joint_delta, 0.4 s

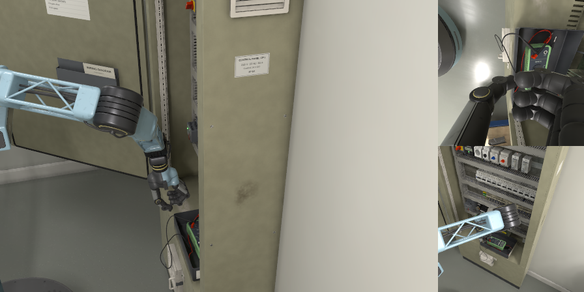R joints 36 89 46 104 -113 49 81, 657 19 193, 13 -6 -99, 99 0 13, 0, tips 0 0 176, 30 14 133, 0 15 132, -30 14 132. Torso joints 740. Camera 390 -1497 1465, 25 80 -55, 96 -29 1

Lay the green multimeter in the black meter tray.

R557458495629448524568500t500500500i500500500m500500500r500500501 T499
